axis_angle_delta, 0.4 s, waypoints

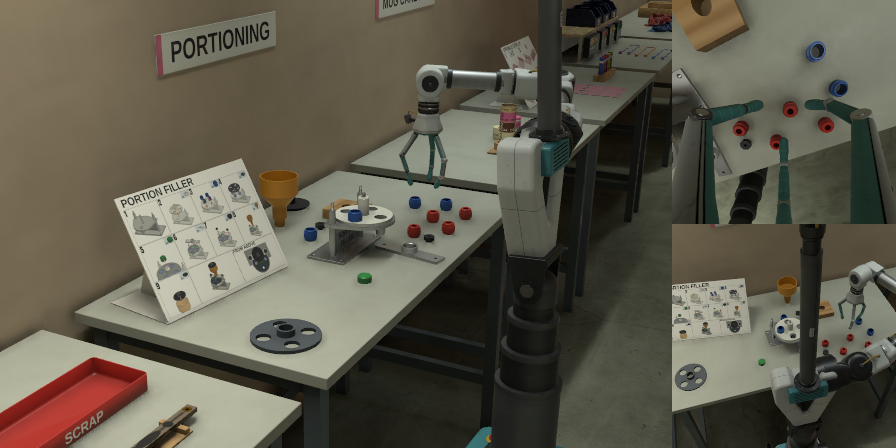R 464 -380 122, 0 1 -100, -77 -64 -1, 72, tips 0 -42 199, 37 21 200, -37 21 199. Base. Camera -580 1940 900, 47 -81 -34, -87 -50 0

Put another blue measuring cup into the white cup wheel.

position: -1.2 -12.8 -6.8; rotation: -0.05 -0.01 -1.00 9.3; gripper: 7.2; thumb: 0.0 0.0 0.0; index: 0.0 0.0 0.0; middle: 0.0 0.0 0.0
